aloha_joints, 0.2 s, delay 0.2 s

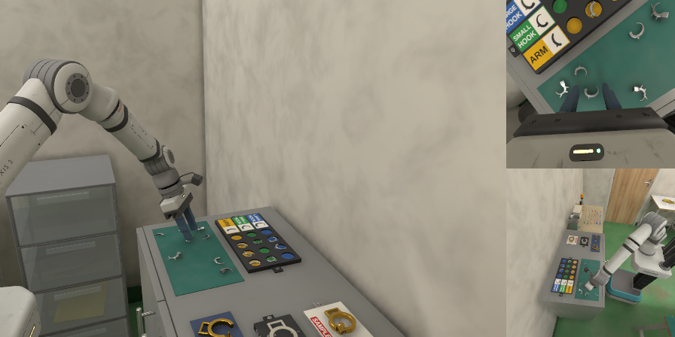R joints -54 48 88 -31 41 -82, 496 469 29, 34 -10 -93, -36 -93 -4, 43. Torso joints 565. Base. Camera 449 -590 599, 20 92 -34, 98 -20 2
[-0.939, 0.831, 1.532, -0.534, 0.718, -1.427, 0.39, 0.565, 0.000, 0.000, 0.000]

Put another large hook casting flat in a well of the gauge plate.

[-0.936, 0.857, 1.532, -0.551, 0.692, -1.418, 0.37, 0.565, 0.000, 0.000, 0.000]
